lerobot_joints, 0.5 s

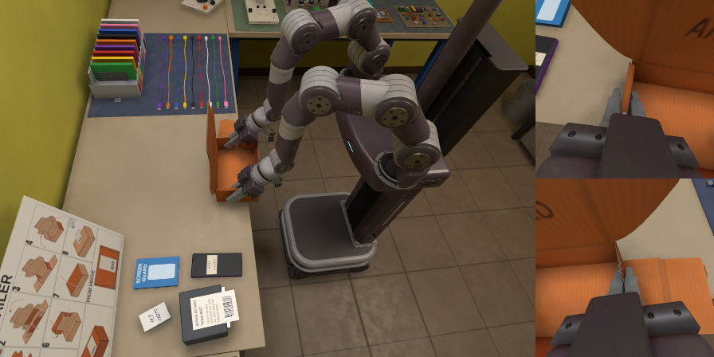R joints -13 38 47 93 13 -40 -2, 508 -117 793, 67 1 -74, 2 -100 1, 7. L joints -17 42 39 95 24 -39 -12, 515 107 797, 67 6 -74, -4 -99 -12, 18. Torso joints 700. Base. Camera 560 641 1709, -16 -54 -83, -99 14 10
{"right_j1.pos": -13.3, "right_j2.pos": 38.0, "right_j3.pos": 46.9, "right_j4.pos": 92.7, "right_j5.pos": 13.2, "right_j6.pos": -40.1, "right_j7.pos": -1.7, "right_grip.pos": 7, "left_j1.pos": -17.2, "left_j2.pos": 41.9, "left_j3.pos": 39.0, "left_j4.pos": 95.5, "left_j5.pos": 24.0, "left_j6.pos": -38.7, "left_j7.pos": -12.2, "left_grip.pos": 20, "t1.pos": 699.7, "forward.pos": 0.0, "left.pos": 0.0, "turn_left.pos": 0.0}

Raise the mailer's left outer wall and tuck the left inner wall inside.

{"right_j1.pos": -13.1, "right_j2.pos": 38.0, "right_j3.pos": 46.6, "right_j4.pos": 92.6, "right_j5.pos": 12.9, "right_j6.pos": -39.4, "right_j7.pos": -1.7, "right_grip.pos": 0, "left_j1.pos": -17.3, "left_j2.pos": 43.7, "left_j3.pos": 38.9, "left_j4.pos": 94.2, "left_j5.pos": 25.1, "left_j6.pos": -39.1, "left_j7.pos": -13.0, "left_grip.pos": 18, "t1.pos": 698.8, "forward.pos": 0.0, "left.pos": 0.0, "turn_left.pos": 0.0}
